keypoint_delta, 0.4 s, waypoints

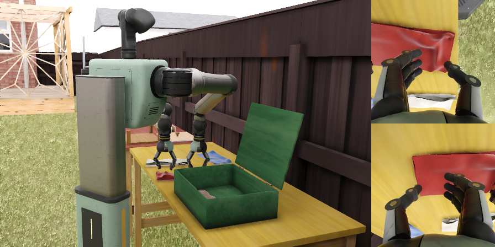R 72 572 1836, -4 100 0, -100 -4 -6, 46, tips 0 -33 145, 23 31 147, 0 31 147, -23 31 147. L -104 572 1833, 2 100 0, -100 2 -6, 46, tips 0 32 145, 23 -31 147, 0 -31 146, -23 -31 147. Base. Camera 634, 0 18 98, 100 -1 0

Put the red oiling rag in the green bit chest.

R500542501505500500496499500t500500500i500500500m500500500r500501500 L499542501505500500496501499t500500500i500500500m500500500r500500500 B500500500
